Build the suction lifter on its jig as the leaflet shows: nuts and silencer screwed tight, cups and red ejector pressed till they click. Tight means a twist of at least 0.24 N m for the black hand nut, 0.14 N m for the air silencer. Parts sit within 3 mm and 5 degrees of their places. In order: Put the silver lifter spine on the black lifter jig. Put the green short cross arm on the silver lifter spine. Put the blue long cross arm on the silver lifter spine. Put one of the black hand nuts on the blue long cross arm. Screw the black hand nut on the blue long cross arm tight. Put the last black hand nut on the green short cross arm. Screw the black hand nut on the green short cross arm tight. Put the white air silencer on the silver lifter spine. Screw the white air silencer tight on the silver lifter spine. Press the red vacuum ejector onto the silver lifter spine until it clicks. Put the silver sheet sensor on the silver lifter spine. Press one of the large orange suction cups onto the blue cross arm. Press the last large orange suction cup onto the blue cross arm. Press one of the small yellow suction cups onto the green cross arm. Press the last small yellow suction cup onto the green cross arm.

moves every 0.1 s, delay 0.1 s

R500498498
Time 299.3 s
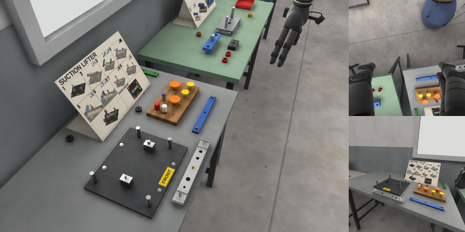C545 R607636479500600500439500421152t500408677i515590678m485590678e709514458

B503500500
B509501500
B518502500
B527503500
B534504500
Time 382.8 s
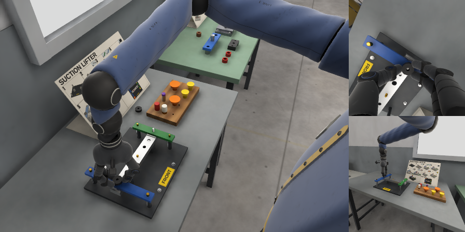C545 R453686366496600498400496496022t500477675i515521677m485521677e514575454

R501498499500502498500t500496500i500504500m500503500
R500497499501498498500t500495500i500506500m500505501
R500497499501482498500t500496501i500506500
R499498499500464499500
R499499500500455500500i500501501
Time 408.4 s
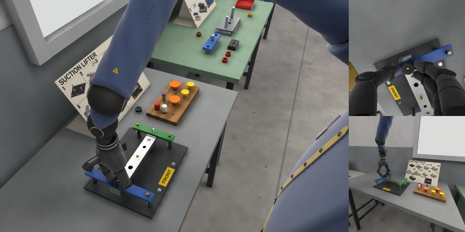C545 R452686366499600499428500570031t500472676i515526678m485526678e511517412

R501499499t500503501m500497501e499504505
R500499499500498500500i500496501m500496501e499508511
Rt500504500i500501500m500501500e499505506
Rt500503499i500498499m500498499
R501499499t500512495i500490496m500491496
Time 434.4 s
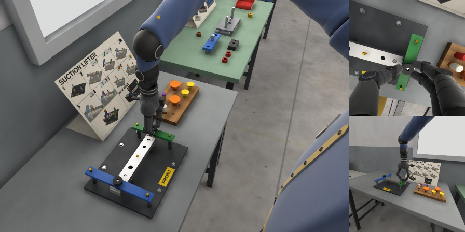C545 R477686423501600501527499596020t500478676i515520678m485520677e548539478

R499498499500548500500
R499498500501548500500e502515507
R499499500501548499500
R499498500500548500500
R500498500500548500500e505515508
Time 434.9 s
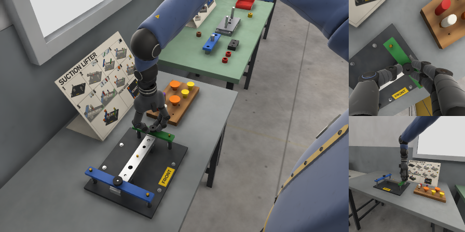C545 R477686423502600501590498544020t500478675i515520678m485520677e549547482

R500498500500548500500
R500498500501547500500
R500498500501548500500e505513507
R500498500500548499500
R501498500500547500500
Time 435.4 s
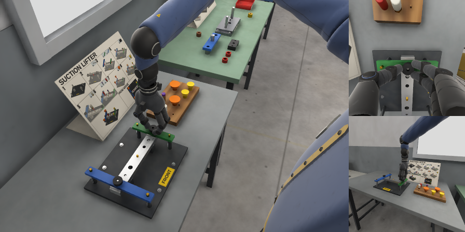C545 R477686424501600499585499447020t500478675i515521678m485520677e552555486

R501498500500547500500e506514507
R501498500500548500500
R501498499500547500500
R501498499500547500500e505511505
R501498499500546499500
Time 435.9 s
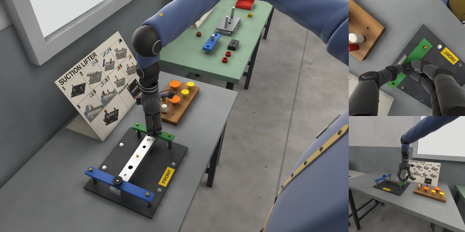C545 R477686424500600498510498401020t500478675i515521678m485520677e555563490

R501498499501546499500
R501498498501546500500
R501498498500546500500e504511504
R501498498500546500500
R501498498501545500500
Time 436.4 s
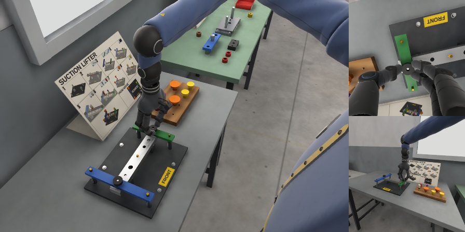C545 R478686424499600499429498430020t500478675i515521678m485520677e557568492

R501498498500546500500e501510501
R500498498500546500500
R500498497500545500500t500517494i500485495m500487496e500504500
R500498498500542499500t500506498i500495498m500496498e498499499
R500498498500535499500t500499500i500501500m500501500
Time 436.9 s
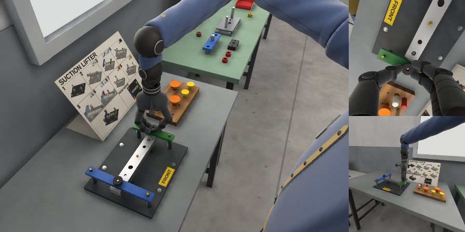C545 R478686424498600500400498509020t500478676i515521678m485520677e557572492

R500498498500520500500t500498500i500502500m500502500
R500498498501506500500t500498499i500503500m500503500e501499501
Rt500497500i500504500m500504500
R500497498500496500500t500494500i500506500m500506500
R501498499500480500500t500495501
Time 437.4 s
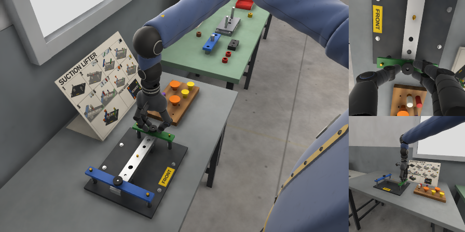C545 R478686423499600500406499534029t500474676i515525678m485524678e556572492

R501499500500463500500t500497501e503493501
R500499500500456500500
R500498499500454500500
R500498500500454500500e501493500
R500499500500454500500
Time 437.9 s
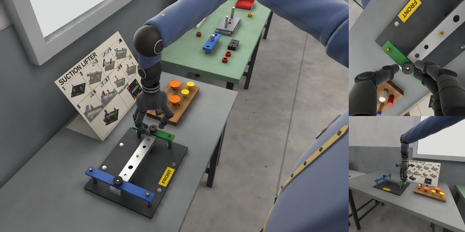C545 R478686424499600499408499462037t500470677i515529678m485528678e556569492

R499499499500454501500e500489498
R499499499500454500500
R499497499500454500500
R500499499500455500500e499491498
R499499499500454500500
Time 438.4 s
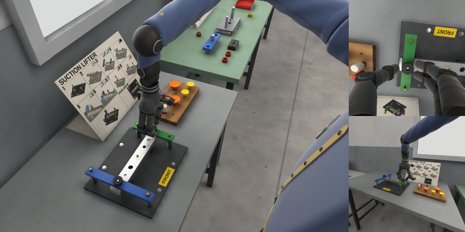C545 R478686424500600499472499404037t500470677i515529678m485528678e556563490

R498498498500453500500
R499499498500453500500e497489496
R499499498500453501500
R499498498500452501500e497487495
R500498498500452500500
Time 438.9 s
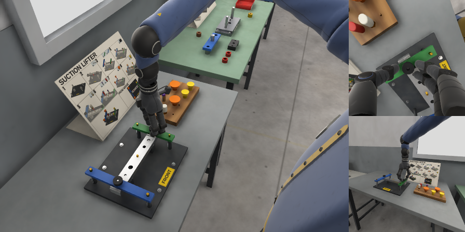C545 R477686424501600499559499419037t500470677i515529678m485528678e553556487

R500498498500452500500
R500499497500453500500e495488493
R500499497500453500500
R500498498500452500500
R500499497500453501500e496487493
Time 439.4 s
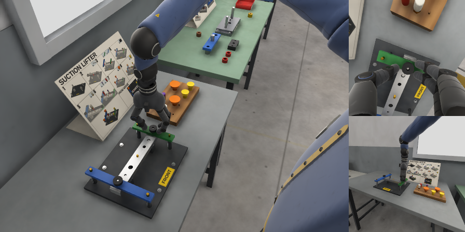C545 R477686424502600500600498498037t500470677i515529678m485528678e550548483

R501499497500453501500
R501498497500452500500
R501499498500452500500e496489492
R500498498499452500500
R501498498500452500500e498487493
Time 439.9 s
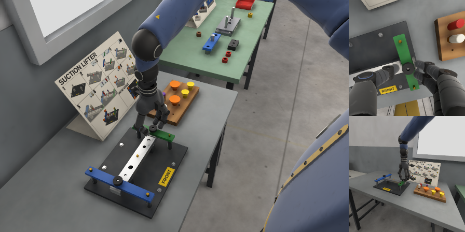C545 R477686423501600501562498578037t500470677i515529678m485528678e548540478

R502498498500452501500t500501500i500499500
R502499498500453500500t500505499i500496499m500497500e497488492
R502500499500453500500t500501500i500499500m500501500
R501499499500452500500t500506498i500496499m500496499e498487492
R501500499499453500500t500500501i500499500m500499500
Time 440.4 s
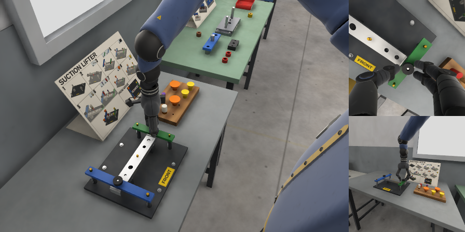C545 R478686423500600502475498597033t500472676i515527678m485528678e546532473

R501499499499462500500t500504500i500496500m500496500e499490494
R501499500500481500500t500503501i500496501m500497501
Rt500505500m500496500
R500499499500500500500t500505500i500495500m500496500
Rt500499500i500500499m500495500
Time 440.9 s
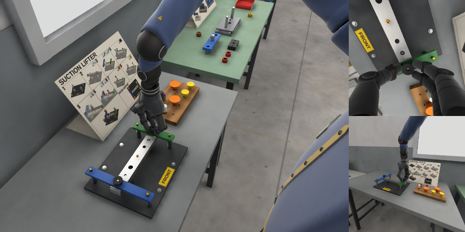C545 R478686423499600501436499577024t500477677i515523679m485523678e545528470

Rt500504499i500496499m500498500
Rt500514495i500489497m500492497
Rt500523490i500483494m500486494
Rt500519492i500486495m500488495
Rt500519493i500486495m500488496
R500499499t500519493i500485495m500487496
Rt500520492
Rt500521491i500484494m500486495
Rt500523490i500482494m500484494
R500499499500501500500t500525489i500480493m500482493
R500499499500508500500
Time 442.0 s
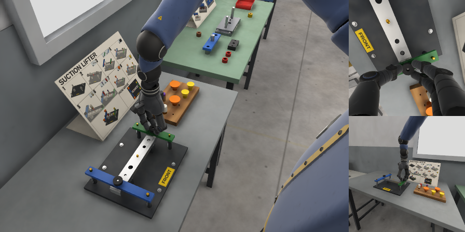C545 R478686423499600501436499577020t500479676i515521678m485521678e545528470

R500499498500519500500i500481493
R500499498501532500500
R499499498501542500500
R499499499500547500500e502515509
R499499499500547500500
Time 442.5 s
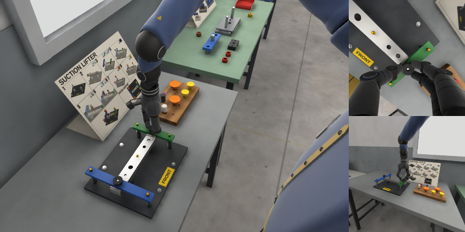C545 R477686423500600502477498597019t500479676i515521678m485521677e546532473

R499499499500547500500
R499499499500547500500
R499499499500548499500e502515508
R499499499500548499500
R500499499501547500500
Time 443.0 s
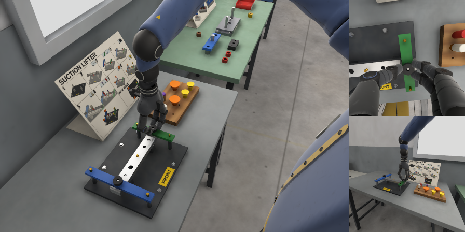C545 R477686423501600501563499577019t500479676i515521678m485521677e548540478

R500499500501547500500
R500499500500548499500e503516508
R500499500500547500500
R500499499501547500500
R501499499500548500500e505515508
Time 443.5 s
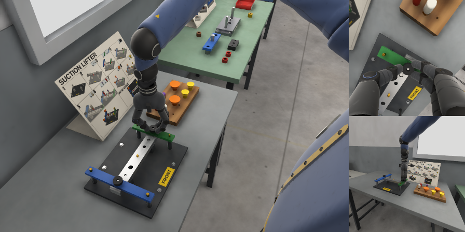C545 R477686424501600500600499497019t500479676i515521678m485521677e550548483

R501499499500547500500
R501499499500547499500
R501499499500548499500e505515507
R501499499500548500500
R501499499500547500500
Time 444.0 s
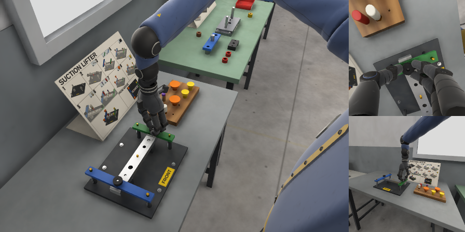C545 R477686424501600499558498419019t500479676i515521678m485521677e553556487

R501499499500548500500e505514506
R501499498501548499500
R501499498500547499500
R501499498500546500500e505512505
R501499498500546500500
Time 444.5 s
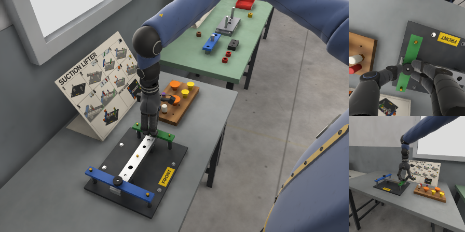C545 R478686424500600499480499402019t500479676i515521678m485521677e555563490

R501499498500545500500
R500499498500546500500e502512503
R500499498501546500500
R500499498501546499500
R500499498500545500500t500521491i500483494m500485494e501507501
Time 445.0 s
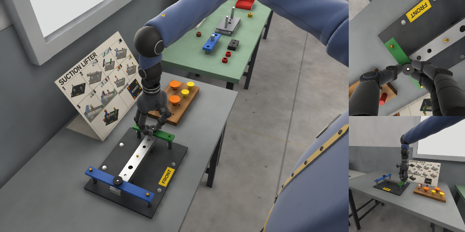C545 R478686424498600499408498462019t500479676i515521678m485521677e556569492

R500499498500542500500t500509497i500493498m500493498e500499500
R500499498500538500500t500499500i500501500m500501500e499498499
R500499499500524500500t500498500i500502500m500502500
R500498499t500498500i500503500m500503500
R500497499t500497500i500504500m500504500
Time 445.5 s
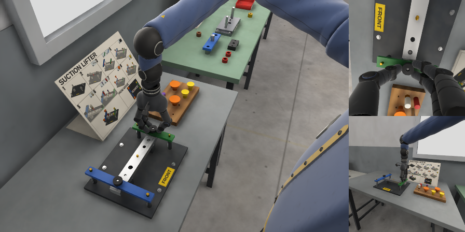C545 R478686423498600500405498532024t500476677i515522678m485523678e556570492

R500497499500498500500t500494500i500506500m500506500
R501497499500484500500t500494499m500504500
R501498499501466500500t500496500
R500499499501456500500m500501500e500491499
R500499499500454500500
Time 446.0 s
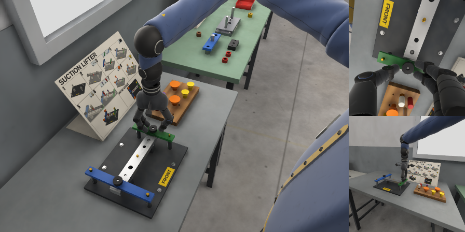C545 R478686424498600500400498507036t500470676i515529678m485528678e556568491

R499498499500454500500
R499499500500454500500e500491499
R499499500500454500500
R500499499500454500500
R500499499500455500500e499491498
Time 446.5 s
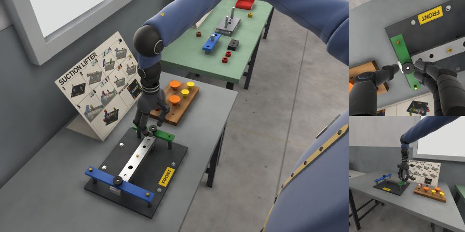C545 R478686424499600499432499427037t500469677i515529678m485529678e555563490

R499498499500454500500
R499498499500453500500e497489496
R499499498500453500500
R499498499500453501500e497488495
R499498498500453501500
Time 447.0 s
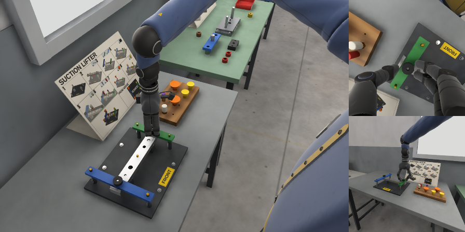C545 R477686424501600499515499401037t500469677i515529678m485529678e554557487

R500499498500453500500e496488494
R500499498500452500500
R499499497500452500500e495488493
R499498497500453500500
R500498498500453500500e495487492
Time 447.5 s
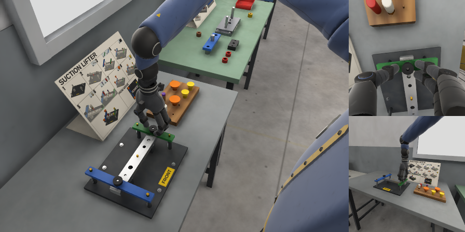C545 R477686424501600499588498452037t500469677i515529678m485529678e551549483

R501499498500452500500
R500498497500452501500e496487492
R501499497500453501500
R500498497500452500500e496486492
R501499498500452500500
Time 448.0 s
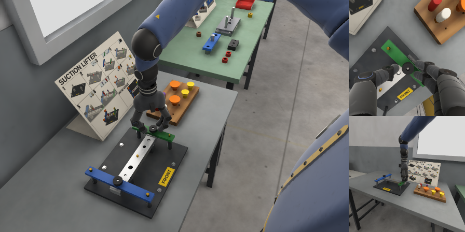C545 R477686423501600501591499541037t500469677i515529678m485529678e548541478

R501499498500452500500e497486492
R501499498499452500500
R501498498500453500500t500503500i500497500m500498501
R502499499500453501500t500504499i500496499m500498500e498486491
R502500499500452500500t500502500i500497500m500498500
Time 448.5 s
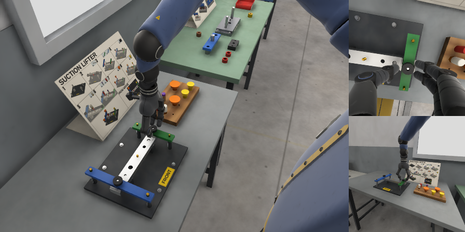C545 R477686423500600502522498597036t500470677i515529678m485528678e546533473

R501500499500452500500t500505499i500496499m500496499
R501500498499452500500t500500501i500500501m500499500
R502500499500459500500t500504500i500495500m500495500e498490492
R501499499500477500500t500504500i500495500
Rt500505500i500494500m500495500
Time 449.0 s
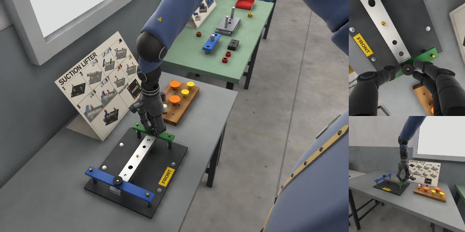C545 R478687423499600501439498579029t500474677i515525678m485525678e544525467

Rt500505500i500499500m500495500
Rt500506498i500494498m500495499
Rt500515494i500487495m500489496
Rt500520491i500482493m500485494
R500499499500503500500t500516493i500485495m500487495
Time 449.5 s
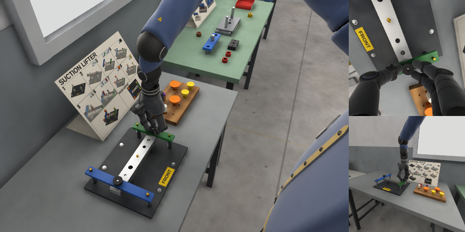C545 R478687423499600501434499575021t500478676i515522678m485521678e544525467

R500498499500512500500t500517493i500484495m500486495
R499498498500523500500
R499498498500535500500i500485495
R499498498501544500500t500519492i500483494m500485495e502513510
R499499498501547500500t500522491i500481493m500483494
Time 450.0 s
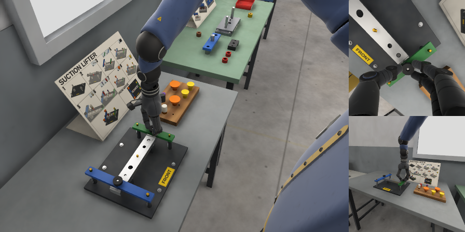C545 R478687423500600501472499596020t500478676i515521678m485521678e545528470

R499498499500548500500t500524489i500480492m500481493
R499498499500547500500e504514511
R499498499500547500500
R499498499501548500500
R499498500501547499500
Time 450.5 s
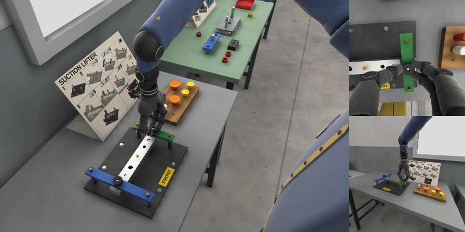C545 R477687423501600501559499581020t500479676i515521678m485520678e547536475

R499498500500547499500e503516509
R499498500500547500500
R500498500501547500500e505515510
R500498500501547500500
R500499500500548500500e505517509
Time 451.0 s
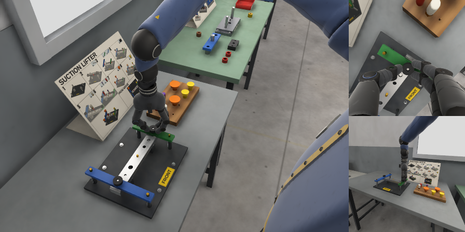C545 R477687424501600500600499503019t500479676i515521678m485521678e549544480

R501498500500548500500
R501498500500548500500e506514508
R501498500500547499500
R501498500500548499500
R501499499500547499500e504516507
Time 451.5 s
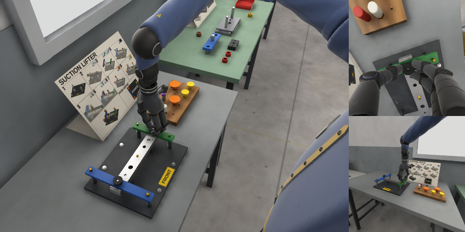C545 R477687424501600498562498422019t500479676i515521678m485521678e552552485

R502499499500547500500
R502498499501547500500e504515506
R502498499500548499500e503512504
R501498498500547499500
R501498498500547500500
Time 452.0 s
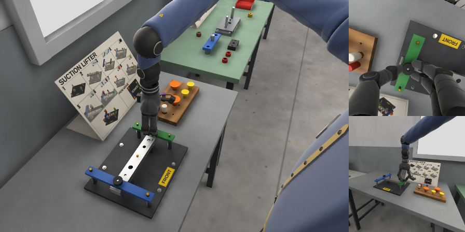C545 R478687424500600498476498403019t500479676i515521678m485521678e555559489

R501498498500546500500e503513504
R501498498500546499500
R501498497500545499500
R501498497501545500500e501510502
R500499497501546500500
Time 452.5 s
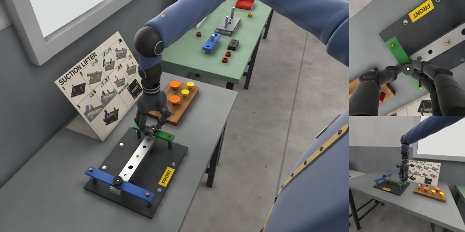C545 R478687424499600499410498457019t500479676i515521678m485521678e556567491

R500498497500545499500t500517493i500485495m500487495e499504500
R500499494499542500500t500506498i500493498m500501500e497491497
R500499490499535500500t500500499i500497499m500513504e496494497
R499498487498521500500t500499499i500499499m500514504e498502499
R498497485t500497500i500501500m500510502
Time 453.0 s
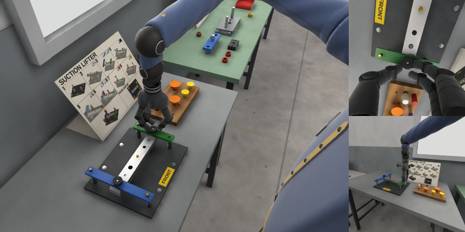C545 R479687427499600503404498527021t500478676i515525678m485517677e556565491

R497496485t500495500i500502500m500508501
R497495484497498500500t500491500i500505500m500507500
R497495484497481500500t500490500m500505500
R499496490498464500500t500492501i500503500e503497501
R501500501498457499500t500499501e506493502
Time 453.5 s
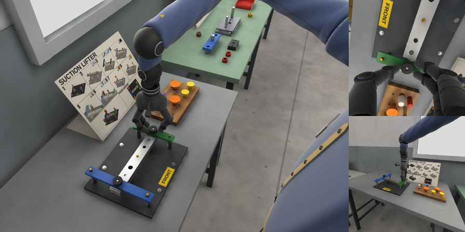C545 R478685422498600502400498507037t500469676i515529678m485528678e554563489

R501500504498456499500i500499500
R500499503499455500500e503491500
R500499501500454501500
R499498498500453501500e499490497
R499498498500455500500
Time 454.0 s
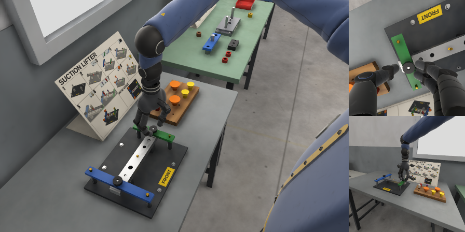C545 R478686424499600499431498428037t500469677i515529678m485529678e555558489

R498498498500458500500
R499500499500457500500e498501499
R499499500500455500500
R499499499500454500500
R499498498500453500500e495487493
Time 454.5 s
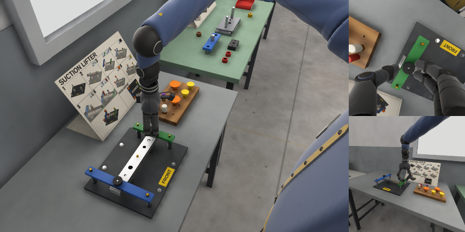C545 R477686425500600498509498400037t500469677i515529678m485529678e554554487

R499498497500452501500
R500498497500453501500
R500499498500453500500e494487492
R499499498500453500500
R499499497500452500500
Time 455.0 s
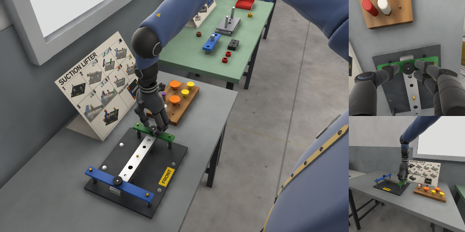C545 R477686424502600499584498446037t500469677i515529678m485529678e551547483

R500498497500453501500e495486491
R501498498500453501500
R501498498500453500500
R501499497500452500500e494487490
R500499498500451501500t500502500i500499500m500499500
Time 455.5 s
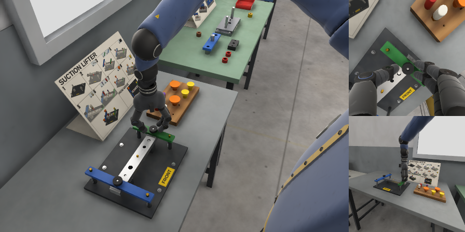C545 R477686423502600500594498535037t500469677i515529678m485529678e548539477

R500499498500451501500t500503499i500498500e496486490
R502500498500451500500t500501500i500499500
R502499497500451500500t500503499i500498500m500498500
R502500498500452500500t500508498i500495499m500494499e496489490
R501501499500458500500t500504500i500495500m500496500
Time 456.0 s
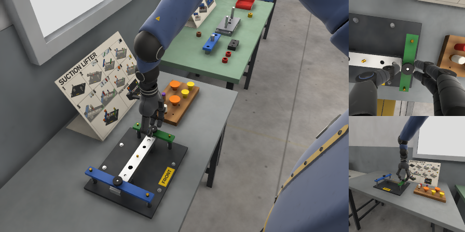C545 R477686423500600502526498596032t500472676i515527678m485527678e545530471

R500500498500476500500t500503501m500496500e499501500
R501499499t500497501i500496501m500497501
Ri500496500m500501500
Rt500497500i500495500
Rt500501500i500499500m500499500
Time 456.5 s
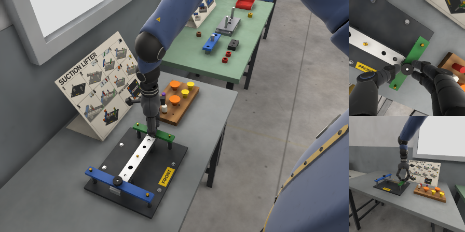C545 R477687423500600502496498600026t500473677i515521678m485523678e544528469

Rt500509497i500494498m500493498
Rt500516495i500489496m500487497
R500499498500503500500t500515495e503511509
R500498498500512500500t500515494i500487495m500488496e507525519
R500498499500523500500t500515494i500487495m500487496
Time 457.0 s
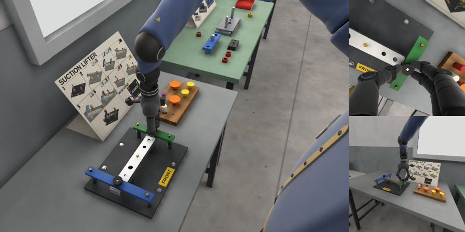C545 R477687423500600502499498600021t500477676i515519678m485521678e545530471

R499499499500535500500t500518493i500485494m500485494
R499498499500544500500t500521491i500483493m500484493
R499498499500548500500t500522491m500483493
R499498499500549500500i500483493e503517509
R499498499501548500500
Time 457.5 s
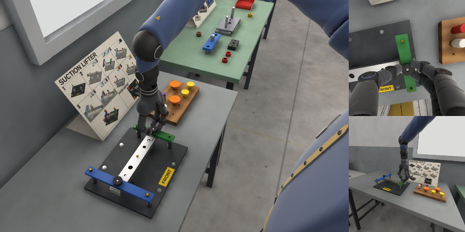C545 R477687423501600501570499572020t500477676i515518677m485520677e548541478

R499498499501548500500
R499498499500548500500e505516509
R499498500500548500500
R499498500500548499500
R500498500500548499500e505515508
